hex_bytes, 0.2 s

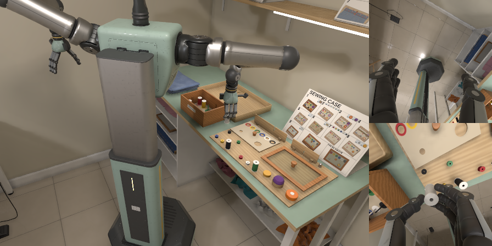R 256 760 1213, 0 100 0, 15 0 -99, 23, tips 0 -20 145, 23 17 146, 0 21 148, -23 17 146. L -637 547 1342, 0 100 1, 65 -1 76, 126, tips 0 76 145, 23 -74 147, 0 -74 147, -23 -74 147. Base. Camera 917, 1 56 83, 100 -2 0

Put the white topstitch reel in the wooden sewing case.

7416337517EA7E9655EF480080080080080080080080080080080080080780A803800800800000800800800800800800800800800800800800800800800
